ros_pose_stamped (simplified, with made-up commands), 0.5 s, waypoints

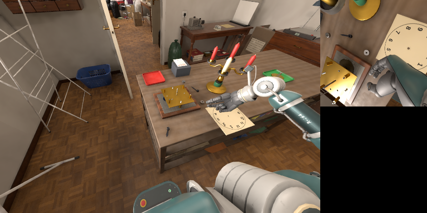R 381 -393 944, 42 80 -43, 16 -53 -83, 18, tips 15 30 124, 24 64 125, 6 63 125, -10 40 66, -21 39 60. Base. Head -20 50. Camera 123 -32 1354, 60 -22 -77, -34 -94 0
pose: {position: {x: 0.3808, y: -0.3926, z: 0.9439}, orientation: {x: -0.845, y: 0.035, z: -0.228, w: 0.483}}
gripper: {position: 0.0180}
thumb: {thumb_x: 0.0152, thumb_y: 0.0302, thumb_z: 0.1241}
index: {index_x: 0.0236, index_y: 0.0636, index_z: 0.1251}
middle: {middle_x: 0.0060, middle_y: 0.0629, middle_z: 0.1251}
ring: {ring_x: -0.0097, ring_y: 0.0402, ring_z: 0.0662}
little: {little_x: -0.0212, little_y: 0.0392, little_z: 0.0599}
base: {forward: 0.0000, left: 0.0000, turn_left: 0.000}
head: {pan: -0.348, tilt: 0.874}

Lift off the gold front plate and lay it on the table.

pose: {position: {x: 0.3869, y: -0.3791, z: 0.9519}, orientation: {x: -0.765, y: 0.186, z: -0.262, w: 0.557}}
thumb: {thumb_x: 0.0153, thumb_y: 0.0302, thumb_z: 0.1241}
index: {index_x: 0.0236, index_y: 0.0639, index_z: 0.1251}
middle: {middle_x: 0.0060, middle_y: 0.0634, middle_z: 0.1252}
ring: {ring_x: -0.0098, ring_y: 0.0402, ring_z: 0.0654}
little: {little_x: -0.0206, little_y: 0.0388, little_z: 0.0595}
base: {forward: 0.0000, left: -0.0001, turn_left: 0.000}
